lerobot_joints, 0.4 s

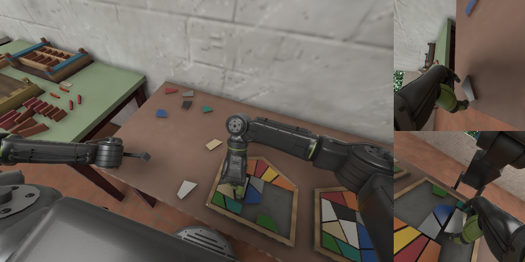R joints 70 13 -95 84 104 -101 -101, 329 -59 46, -1 -24 -97, -100 1 0, 43, tips 15 8 125, 15 86 125, 7 45 62, -10 42 56, -22 42 51. L joints 48 83 -92 134 15 -90 88, 287 433 38, -21 40 -89, -88 -47 0, 34, tips 15 -13 124, 15 -80 125, 6 -43 74, -10 -40 66, -22 -40 59. Torso joints 463. Base. Camera 94 26 605, 59 19 -79, 31 -95 0
{"right_j1.pos": 70.2, "right_j2.pos": 12.8, "right_j3.pos": -94.7, "right_j4.pos": 84.0, "right_j5.pos": 104.2, "right_j6.pos": -101.3, "right_j7.pos": -100.6, "right_grip.pos": 44, "right_thumb_x.pos": 15.0, "right_thumb_y.pos": 8.2, "right_thumb_z.pos": 124.6, "right_index_x.pos": 15.1, "right_index_y.pos": 86.3, "right_index_z.pos": 125.3, "right_middle_x.pos": 6.7, "right_middle_y.pos": 45.2, "right_middle_z.pos": 62.2, "right_ring_x.pos": -9.7, "right_ring_y.pos": 42.4, "right_ring_z.pos": 55.7, "right_little_x.pos": -22.2, "right_little_y.pos": 42.3, "right_little_z.pos": 50.8, "left_j1.pos": 48.4, "left_j2.pos": 82.6, "left_j3.pos": -92.4, "left_j4.pos": 133.6, "left_j5.pos": 15.3, "left_j6.pos": -89.6, "left_j7.pos": 88.1, "left_grip.pos": 35, "left_thumb_x.pos": 14.8, "left_thumb_y.pos": -13.3, "left_thumb_z.pos": 124.4, "left_index_x.pos": 15.1, "left_index_y.pos": -80.1, "left_index_z.pos": 125.3, "left_middle_x.pos": 6.5, "left_middle_y.pos": -43.4, "left_middle_z.pos": 73.9, "left_ring_x.pos": -9.8, "left_ring_y.pos": -40.1, "left_ring_z.pos": 65.8, "left_little_x.pos": -21.6, "left_little_y.pos": -39.6, "left_little_z.pos": 59.2, "t1.pos": 462.8, "forward.pos": 0.0, "left.pos": 0.0, "turn_left.pos": 0.0}

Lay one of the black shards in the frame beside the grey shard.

{"right_j1.pos": 70.1, "right_j2.pos": 13.0, "right_j3.pos": -94.7, "right_j4.pos": 83.9, "right_j5.pos": 104.1, "right_j6.pos": -101.3, "right_j7.pos": -100.9, "right_grip.pos": 28, "right_thumb_x.pos": 15.9, "right_thumb_y.pos": 22.9, "right_thumb_z.pos": 123.6, "right_index_x.pos": 16.1, "right_index_y.pos": 72.1, "right_index_z.pos": 124.6, "right_middle_x.pos": 6.7, "right_middle_y.pos": 44.4, "right_middle_z.pos": 62.7, "right_ring_x.pos": -9.8, "right_ring_y.pos": 42.6, "right_ring_z.pos": 55.6, "right_little_x.pos": -21.9, "right_little_y.pos": 42.3, "right_little_z.pos": 50.7, "left_j1.pos": 48.4, "left_j2.pos": 82.3, "left_j3.pos": -92.4, "left_j4.pos": 133.6, "left_j5.pos": 15.3, "left_j6.pos": -89.9, "left_j7.pos": 88.2, "left_grip.pos": 35, "left_thumb_x.pos": 14.7, "left_thumb_y.pos": -13.5, "left_thumb_z.pos": 124.4, "left_index_x.pos": 15.1, "left_index_y.pos": -79.7, "left_index_z.pos": 125.3, "left_middle_x.pos": 6.5, "left_middle_y.pos": -43.2, "left_middle_z.pos": 73.5, "left_ring_x.pos": -9.9, "left_ring_y.pos": -40.1, "left_ring_z.pos": 65.4, "left_little_x.pos": -21.5, "left_little_y.pos": -39.7, "left_little_z.pos": 58.5, "t1.pos": 462.8, "forward.pos": 0.1, "left.pos": 0.0, "turn_left.pos": 0.0}
